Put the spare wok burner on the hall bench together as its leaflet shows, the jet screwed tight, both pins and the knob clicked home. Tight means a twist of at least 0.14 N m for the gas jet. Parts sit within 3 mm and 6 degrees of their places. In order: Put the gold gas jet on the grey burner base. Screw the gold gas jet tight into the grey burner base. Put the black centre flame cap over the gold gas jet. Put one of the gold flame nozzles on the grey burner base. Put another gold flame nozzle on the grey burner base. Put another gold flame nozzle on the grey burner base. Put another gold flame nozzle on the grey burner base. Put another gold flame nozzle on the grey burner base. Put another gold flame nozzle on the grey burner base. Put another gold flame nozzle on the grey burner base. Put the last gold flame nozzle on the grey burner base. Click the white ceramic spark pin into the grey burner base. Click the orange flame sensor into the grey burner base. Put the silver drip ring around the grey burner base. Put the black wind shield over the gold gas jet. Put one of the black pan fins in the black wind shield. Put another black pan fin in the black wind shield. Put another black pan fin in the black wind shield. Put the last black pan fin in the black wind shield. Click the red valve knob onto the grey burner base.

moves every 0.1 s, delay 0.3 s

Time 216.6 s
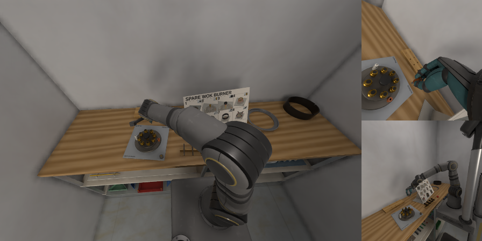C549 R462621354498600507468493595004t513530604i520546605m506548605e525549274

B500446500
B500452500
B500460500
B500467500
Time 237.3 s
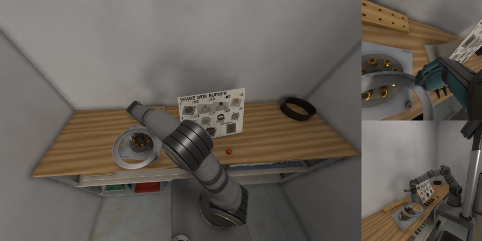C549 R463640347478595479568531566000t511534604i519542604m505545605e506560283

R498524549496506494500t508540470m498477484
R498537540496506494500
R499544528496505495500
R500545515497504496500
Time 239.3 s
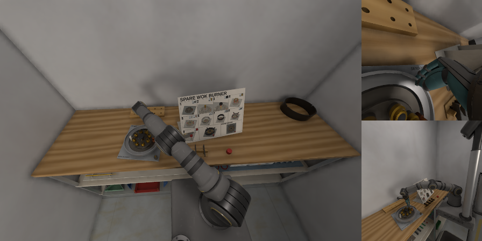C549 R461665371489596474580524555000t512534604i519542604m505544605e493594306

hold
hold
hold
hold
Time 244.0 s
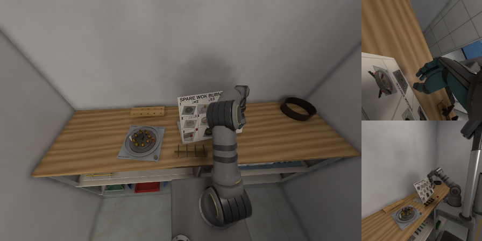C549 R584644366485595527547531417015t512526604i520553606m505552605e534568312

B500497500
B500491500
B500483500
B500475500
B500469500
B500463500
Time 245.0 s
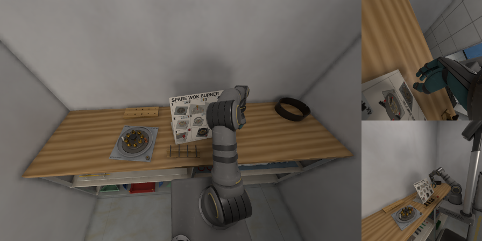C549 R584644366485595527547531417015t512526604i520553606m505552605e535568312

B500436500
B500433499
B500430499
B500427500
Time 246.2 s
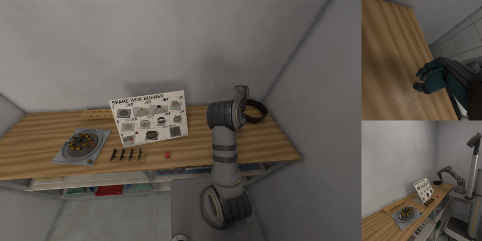C549 R584644366485595527547531417015t512526604i520553606m505552605e534568312

B499438500
B499443500
B500448500
B500453500
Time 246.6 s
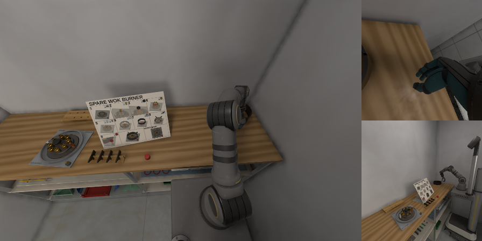C549 R584644366485595527547531417015t512526604i520553606m505552605e534568312

B500459500
B500466500
B500473500
B500479500
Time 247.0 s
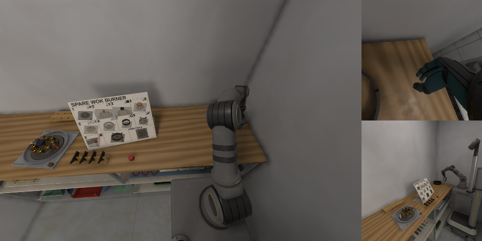C549 R584645366485595527547531417015t512526604i520553606m505552605e534568312

B500486500
hold
hold
hold
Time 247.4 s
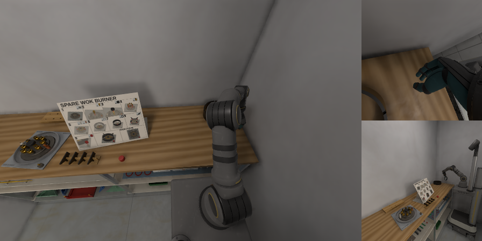C549 R584645366485595527547531417015t512526604i520553606m505552605e534568312

hold
hold
R499500514t500497501i500503500m500503500
R498500528
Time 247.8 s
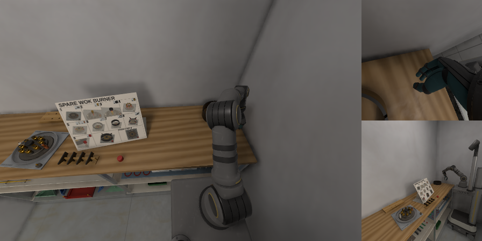C549 R584644366485595527547531417015t512526604i520553606m505552605e534568312

R497500546
R497502555t501499500
R496510557
R496519551
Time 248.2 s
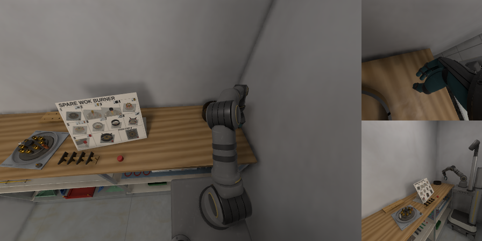C549 R584644369485595527547531417018t512524605i520555606m505554605e535570314

R497527535
R498529520
R499522508
R500512503
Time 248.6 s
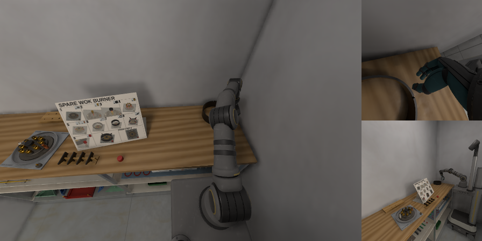C549 R583647386485595526547530417020t513523605i520556606m505555605e542586324

hold
hold
hold
hold
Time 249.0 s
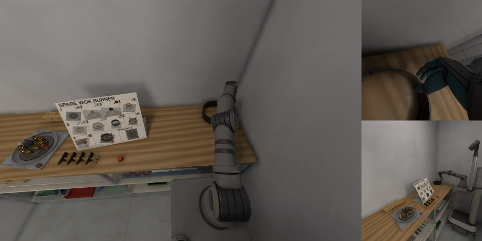C549 R582654391485595526547530417020t513523605i520556606m505555605e546595327

R499499495500501500500
R498499490
R497499490
hold
hold
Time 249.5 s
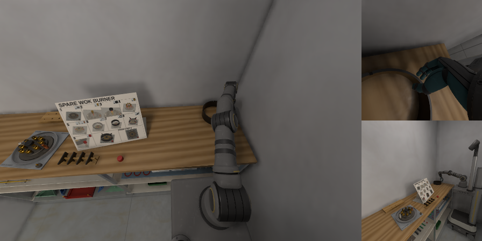C549 R582655391485595527547531417020t513523605i520556606m505555605e545594327

hold
hold
R501502500
R501505500
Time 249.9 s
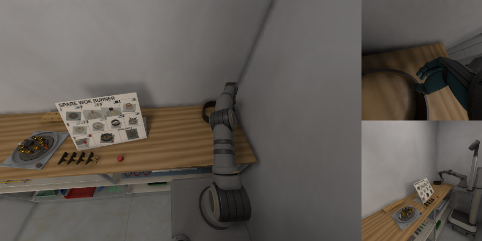C549 R581654389485595527547531417020t513523605i520556606m505555605e543590326

R501512500
R500519500
R500523500
R500522500
R500515500
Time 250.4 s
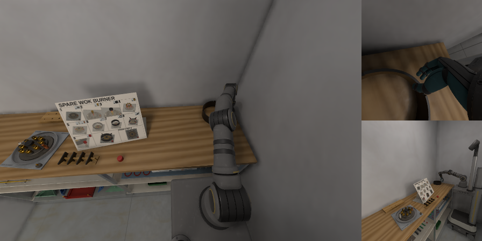C549 R582657389485595527547531417020t513523605i520556606m505555605e543591326

hold
hold
hold
hold
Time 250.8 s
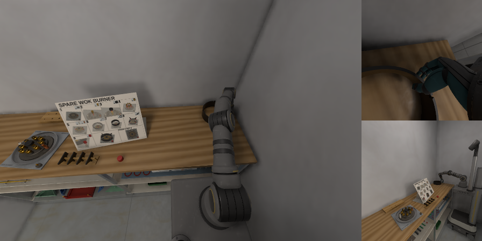C549 R581663389485595527547531417020t513523605i520556606m505555605e543594327

Rt500504500i500496500m500497500
Rt500506500i500494500m500495500
Rt500506500i500494500m500495500
Rt500506500i500493500m500495500
Rt500505500i500493500m500495500
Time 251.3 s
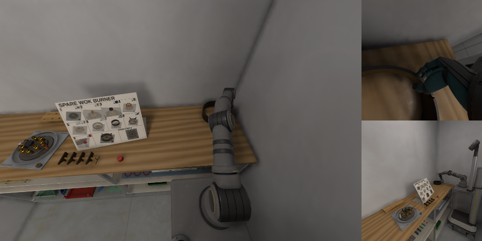C549 R581663389485595527547531417017t513525605i520554606m505554605e543594327

Rt500505500i500493500m500495500
R500497500t500501500i499498499m500495500
R501485500500496500500t500503499i499498499
R500470500500491501500t502521491i496487495m499492495
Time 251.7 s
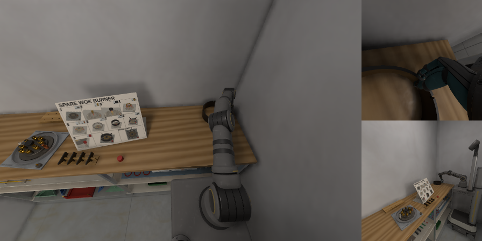C549 R581663389485595527547531417005t513530605i521547607m505548605e543594327

R496453496500484501500t505537479i494479490m498484489
R490444489500477500500t507545467i493473485m498479485
R480445477501471500500
R469453466501466500500
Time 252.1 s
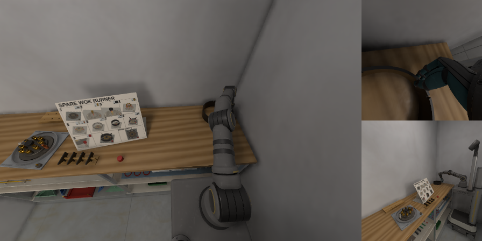C549 R581658389483595526551531420002t513532605i520546606m505545605e542592326

R461466456501463501500m498480486
R456477451501462501500
R454486449500462502500
R453492448500463502500
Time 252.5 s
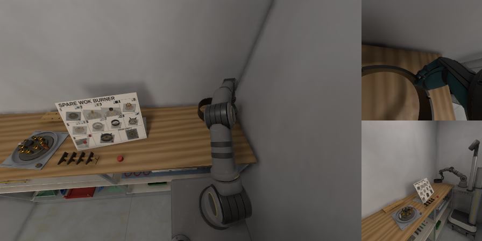C549 R575642381477595519574530440000t514532605i520545606m505545605e535576318

R453496448500465502500
R453497449500468502500
R457498453500474502500
R463498459500481501500
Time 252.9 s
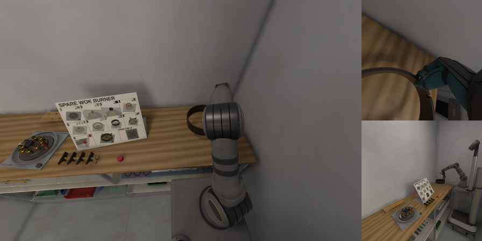C549 R560637365471595508592530475000t514532605i520545606m505545605e528557298

R476499473500488501500i493476486m498479485
R487499486
hold
hold
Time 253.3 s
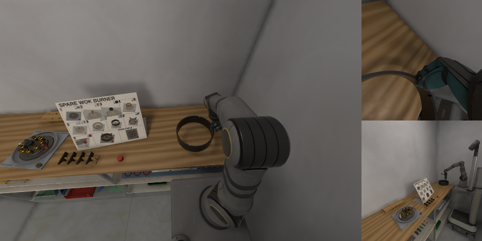C549 R546637350470596500596530502000t512532605i520544606m505546605e534549279

R500498500499501503500
hold
hold
hold
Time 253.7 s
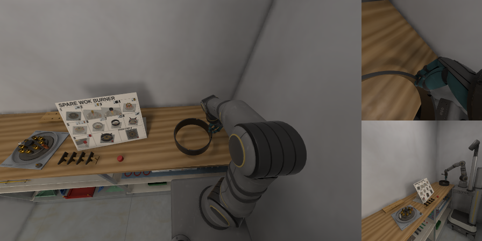C549 R544637348471596499595529505000t512532605i520544606m505546605e537548275

B498502500
B493508500
R500498499500500502500 B488512500
B490510500
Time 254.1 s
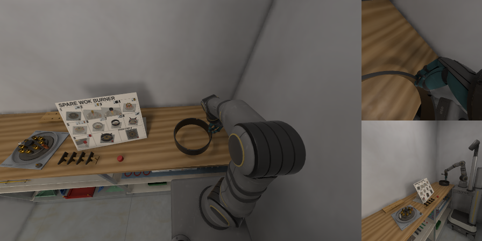C549 R544637348470595499595530504000t512532605i520544606m505546605e536548275

B496505500
B499506500
B499511500
B498517500
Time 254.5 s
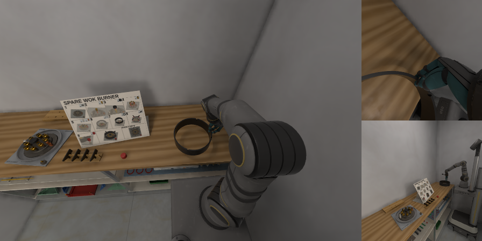C549 R544637348470595499595530504000t512532605i520544606m505546605e537548276

B498523500
B497529500
B496534500
B495539500
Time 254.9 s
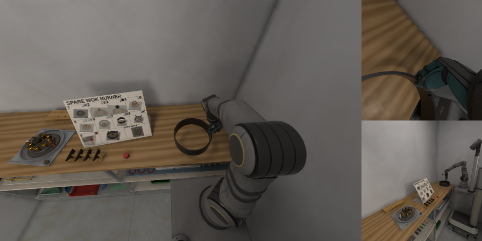C549 R544637348469595499595531504000t512532605i520544606m505546605e538548275

B495544500
B494549500
B494553499
B493557499
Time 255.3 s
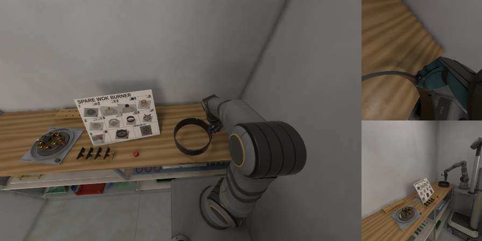C549 R544637348469595499595531504000t512532605i520544606m505546605e539548276

B493561500
Ri493477487m498478484 B492565500
B492568500
B492570500
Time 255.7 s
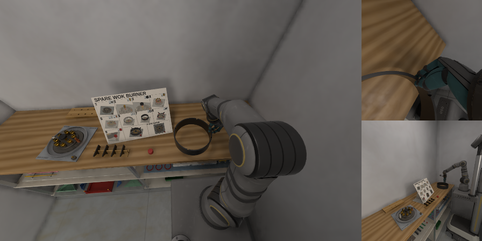C549 R544637348469595499595531504000t512532605i520544606m505546605e540548276

B492572500
B491574500
B491575500
B491576499
